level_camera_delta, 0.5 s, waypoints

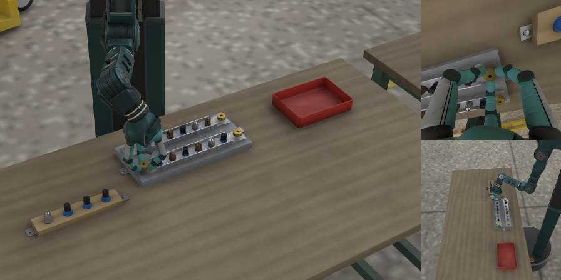R -128 1185 1370, -1 100 0, -97 -1 26, 18, tips 0 -19 151, 14 8 152, -15 9 151. Base. Camera 1229, 2 63 78, 100 -4 0

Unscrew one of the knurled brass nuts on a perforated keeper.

R501499499500491499504t500498500i501501500m499501500 B500500500
